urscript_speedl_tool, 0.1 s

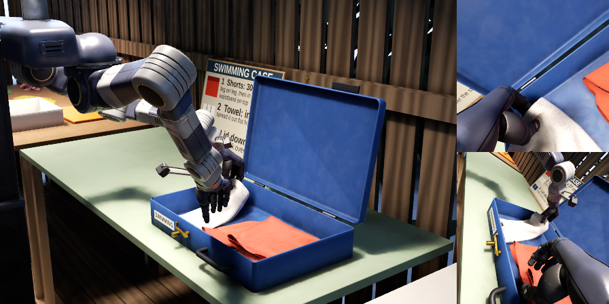R -59 572 1403, 2 98 18, 11 -18 98, 32, tips 14 24 124, 21 70 125, 4 71 125, -13 71 122, -28 72 109. L 3 623 1742, -6 100 -4, -82 -7 -57, 0, tips 16 -45 122, 19 -62 127, 4 -57 126, -13 -51 122, -28 -54 109. Base. Camera 716, 0 28 96, 100 1 0

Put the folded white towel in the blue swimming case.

speedl(in_tool([0.000, 0.000, 0.000, 0.00, 0.00, 0.00]), a=5) # right
rq_move(171) # right
set_thumb([0.000, 0.000, 0.000]) # right
set_index([0.000, 0.000, 0.000]) # right
set_middle([0.000, 0.000, 0.000]) # right
set_ring([0.000, 0.000, 0.000]) # right
set_little([0.000, 0.000, 0.000]) # right
speedl(in_tool([0.003, -0.059, 0.089, -0.08, 0.04, 0.00]), a=5) # left
rq_move(255) # left
set_thumb([0.000, 0.000, 0.000]) # left
set_index([0.000, 0.000, 0.000]) # left
set_middle([0.000, 0.000, 0.000]) # left
set_ring([0.000, 0.000, 0.000]) # left
set_little([0.000, 0.000, 0.000]) # left
set_base([0.000, 0.000, 0.00])
